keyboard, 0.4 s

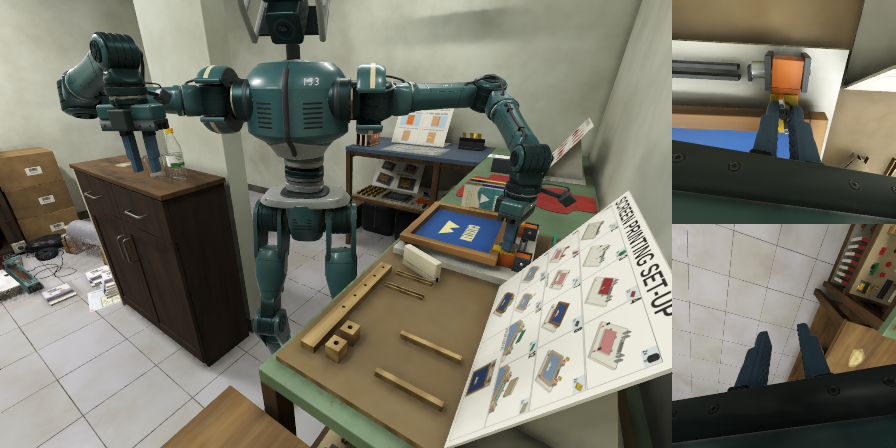R -399 157 639, 0 100 -1, 100 0 -9, 29. L 415 361 660, 0 100 0, -70 0 -71, 12. Base. Camera 450, 0 42 91, 100 1 0

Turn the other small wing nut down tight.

L> q24 z33
